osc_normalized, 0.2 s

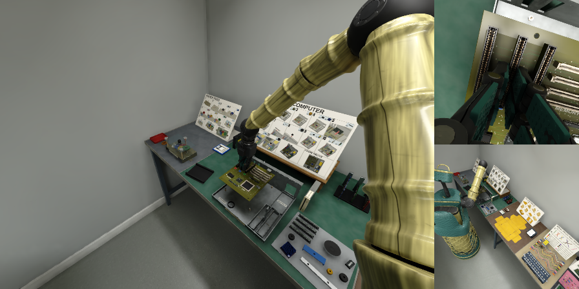R 738 -271 146, 1 0 -100, -82 -57 -1, 8. Base. Head -10 35. Camera 136 -18 728, 81 -14 -57, -17 -98 0

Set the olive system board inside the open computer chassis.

[-0.012, -0.013, -0.258, 0.000, 0.000, 0.000, 1.00, 0.000, 0.000, 0.000, 0.000, 0.000]
